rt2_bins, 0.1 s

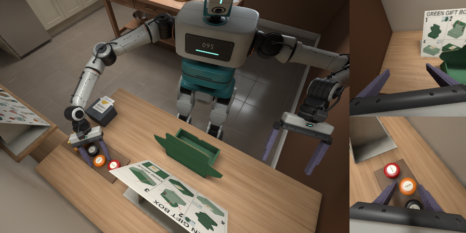R 672 -349 33, 38 33 -86, 65 -76 0, 76. L 484 385 246, 64 0 -76, 0 -100 0, 128. Base. Camera 791 117 850, -49 -22 -84, -36 93 -3

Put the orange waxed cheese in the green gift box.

0 128 128 128 128 128 128 151 128 128 128 128 128 128 0 128 128 128
